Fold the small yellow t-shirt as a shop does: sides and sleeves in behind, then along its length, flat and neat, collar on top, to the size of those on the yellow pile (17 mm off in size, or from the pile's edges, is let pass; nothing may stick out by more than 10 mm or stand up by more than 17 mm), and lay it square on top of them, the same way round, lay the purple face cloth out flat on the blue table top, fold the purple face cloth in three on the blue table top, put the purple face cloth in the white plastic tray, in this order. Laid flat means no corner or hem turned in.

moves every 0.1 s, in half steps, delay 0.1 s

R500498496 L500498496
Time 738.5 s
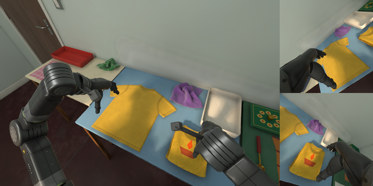C547 R552625302500600500554500584096t515488623i521606624m504606625r487607622l472604602e588603224 L463605338500600500446500416096t515512623i521394624m504394625r487393622l472396602e392609310

R500492496 L498492496
R499478494502500500500e496490500 L499478494502500500500e511496509
R497462492e492476497 L497460492e514486514
R497448492502500498500e489462495 L497448490502500498500e515472510
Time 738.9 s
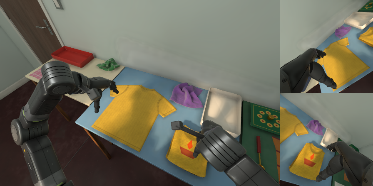C547 R552621301500600500554500584096t515488623i521606624m504606625r487607622l472604602e587600224 L463601338500600501446501416096t515512623i521394624m504394625r487393622l472396602e394608311

R499440494e487456494 L497442492e517464506
R498446496e487456494 L501446494e518464504
R500452498e487458492 L502452498e512462501
R502458500e489458491 L502456498e506462497
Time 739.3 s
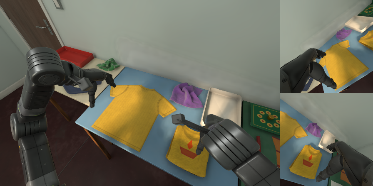C547 R551610300501600501554499584096t515488623i521606624m504606625r487607622l472604602e584591222 L462590337501600501446501416096t515512623i521394624m504394625r487393622l472396602e396600312

R502456498e489456491 L502454498e506460497
R500452496e487454490 L502452498e508458497
R502452496e489454491 L500452498e507460495
R502456498e489456493 L500456498e507462495
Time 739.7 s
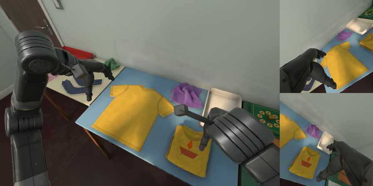C547 R551601300501600501554499584096t515488623i521606624m504606625r487607622l472604602e582582220 L462581337501600501446501416096t515512623i521394624m504394625r487393622l472396602e397592311

R502460500e489458493 L502458498e508464497
R502460500e489460495 L504458500e510464497
R502462498e491462495 L502460500e510466497
R502464498e491464495 L502462498e510470499
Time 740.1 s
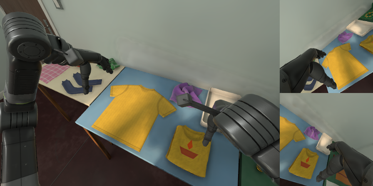C547 R552593301501600500554499584096t515488623i521606624m504606625r487607622l472604602e580574218 L462573338501600501446501416096t515512623i521394624m504394625r487393622l472396602e399585310

R502464498500500500500e490464497 L502464498500500500500e512472499
R502468500e492468497 L504468500e514476502
R502480500500500502500e496472498 L504478500500500502500e510482501
R502492500 L504490500e510492503
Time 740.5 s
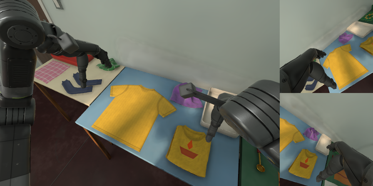C547 R552587301500600500554500584096t515488623i521606624m504606625r487607622l472604602e578567218 L463567338501600500446501416096t515512623i521394624m504394625r487393622l472396602e401580310

L502498498e506500503
Le504506502
hold
hold
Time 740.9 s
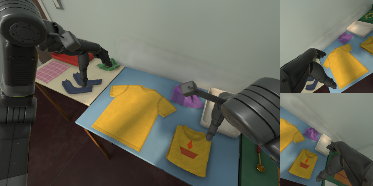C547 R552588302500600500554500584096t515488623i521606624m504606625r487607622l472604602e579566217 L463568339500600500446500416096t515512623i521394624m504394625r487393622l472396602e402580310

hold
B501502500
B506508501
B512516503
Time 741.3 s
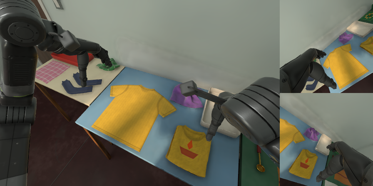C547 R552587302500600501554500584096t515488623i521606624m504606625r487607622l472604602e578566219 L463567339500600501446501416096t515512623i521394624m504394625r487393622l472396602e401580312

L497500506498500500500 B519525505
B524533506
B529540507
L496500502 B534547508
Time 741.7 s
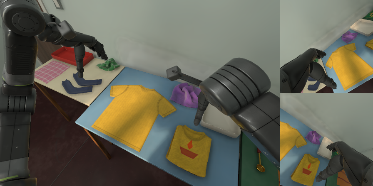C547 R544587319500600500553500585096t515488623i521606624m504606625r487607622l472604602e572566236 L454567355500600500447500415096t515512623i521394624m504394625r487393622l472396602e394580326

B537551509
B539554510
B540555510
B541556510
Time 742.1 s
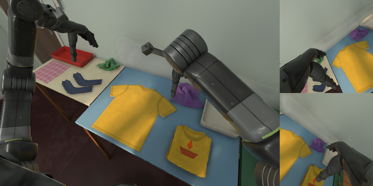C547 R530587348500600500550500586096t515488623i521606624m504606625r487607622l472604602e560566265 L439568380500600500450500413096t515512623i521394624m504394625r487393622l472396602e380580350

B540554510
B538552509
R503496494500500500500 B535548508
B531543508
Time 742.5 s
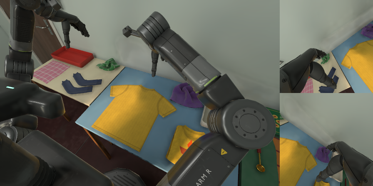C547 R515587376500600500548500588096t515488623i521606624m504606625r487607622l472604602e548566293 L424568406500600500452500412096t515512623i521394624m504394625r487393622l472396602e365580373

B527536507
B521528505
B515520504
B509512502
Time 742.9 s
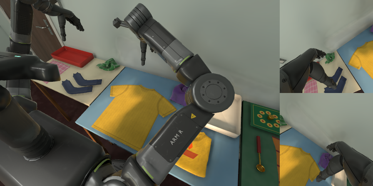C547 R507587391500600500546500589096t515488623i521606624m504606625r487607622l472604602e542566309 L415568420500600500454500411096t515512623i521394624m504394625r487393622l472396602e357580386

hold
hold
hold
hold
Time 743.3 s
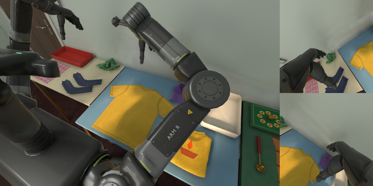C547 R507587391500600500546500589096t515488623i521606624m504606625r487607622l472604602e541566310 L415567420500600500454500411096t515512623i521394624m504394625r487393622l472396602e356580387

hold
hold
hold
hold
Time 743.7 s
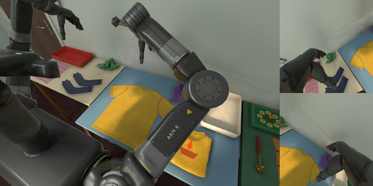C547 R506587392500600500546500589096t515488623i521606624m504606625r487607622l472604602e540566311 L414568421500600500454500411096t515512623i521394624m504394625r487393622l472396602e356580387

hold
hold
hold
hold
R498500498500500502500
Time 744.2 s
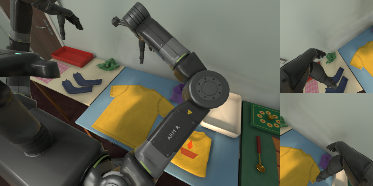C547 R506587392500600500546500589096t515488623i521606624m504606625r487607622l472604602e540566311 L414568421500600500454500411096t515512623i521394624m504394625r487393622l472396602e356580387

R492504497499498506500
R486508498499498510500e502502498
R480514498500496516500e504502496
R472516497499496522500e507504495
